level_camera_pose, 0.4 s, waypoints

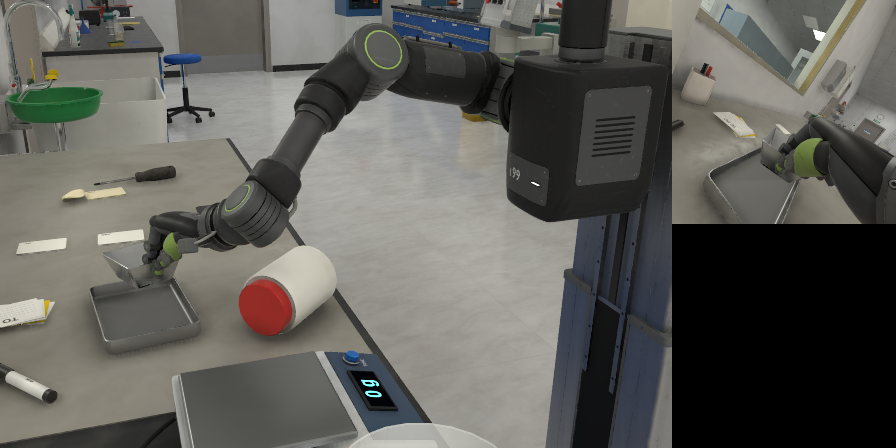R -265 419 936, -45 88 14, -61 -42 67, 0, tips 15 45 112, 23 59 112, 7 57 115, -12 47 55, -26 45 51. Camera 533, 0 35 94, 100 1 0
R434605484455588514439458567000t500500500i500500500m500500500r500500500l500500500

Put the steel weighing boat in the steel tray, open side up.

R429615489456588519446457572000t511541473i499482492m497475484
